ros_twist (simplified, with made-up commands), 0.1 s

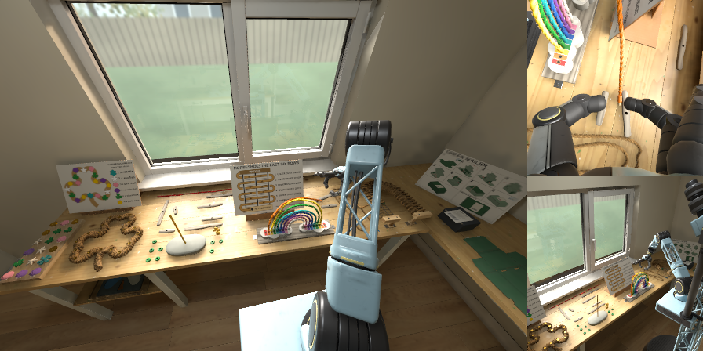R 700 -343 141, 1 52 -86, 99 13 9, 27, tips 0 -26 158, 30 125 157, 0 24 160, -30 124 157. Base. Camera 23 187 906, 75 -14 -65, -19 -98 0

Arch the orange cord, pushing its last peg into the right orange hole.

twist: {linear: {x: 0.071, y: -0.050, z: -0.146}, angular: {x: 0.00, y: 0.00, z: 0.00}}
gripper: {position: 0.027}
thumb: {thumb_x: 0.000, thumb_y: 0.000, thumb_z: 0.000}
index: {index_x: 0.000, index_y: 0.000, index_z: 0.000}
middle: {middle_x: 0.000, middle_y: 0.000, middle_z: 0.000}
ring: {ring_x: 0.000, ring_y: 0.000, ring_z: 0.000}
cmd_vel: {linear: {x: 0.000, y: 0.000}, angular: {z: 0.00}}
